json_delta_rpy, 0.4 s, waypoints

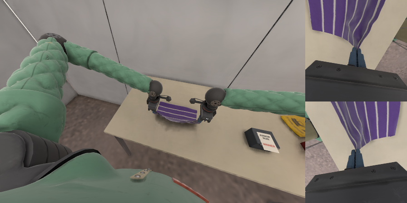R 532 -158 166, 1 0 -100, 100 0 1, 2. L 530 133 143, 1 0 -100, -100 0 -1, 2. Base. Head 17 49. Camera 138 23 715, 62 19 -76, 29 -96 0

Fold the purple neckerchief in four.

{"right": {"position": {"x": 41.2, "y": 2.2, "z": 40.0}, "rotation": {"roll": 0.1, "pitch": -0.4, "yaw": 0.0}, "grip": 0.02}, "left": {"position": {"x": 41.2, "y": 2.2, "z": 30.0}, "rotation": {"roll": 0.0, "pitch": 0.3, "yaw": 0.0}, "grip": 0.03}, "head": {"pan": -0.1, "tilt": 0.0}}
